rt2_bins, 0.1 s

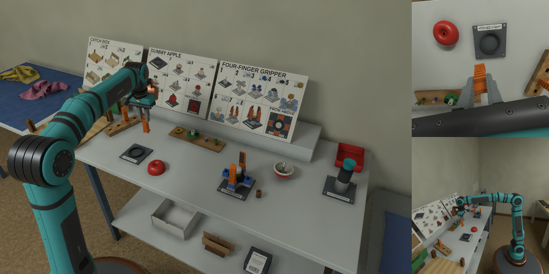R 114 652 185, -1 0 -100, -98 20 1, 21. Base. Camera 563 -353 891, -13 78 -61, 99 15 -3

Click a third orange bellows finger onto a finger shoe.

0 148 119 128 128 128 106 255 128 128 128
